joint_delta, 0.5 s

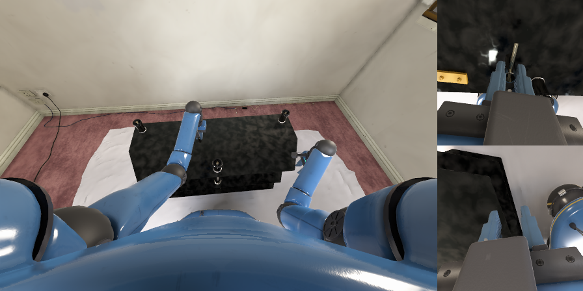R joints 36 9 100 0 -109 54, 411 -451 563, 0 1 -100, -100 0 0, 32. L joints -11 30 75 0 -106 7, 600 116 603, 0 0 -100, -6 -100 0, 17. Torso joints 407. Base. Head 0 58. Camera 98 -1 1318, 52 0 -85, 0 -100 0

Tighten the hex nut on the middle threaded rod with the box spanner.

R500500499500501500500 L500500499500500500483 B466632331 E500500
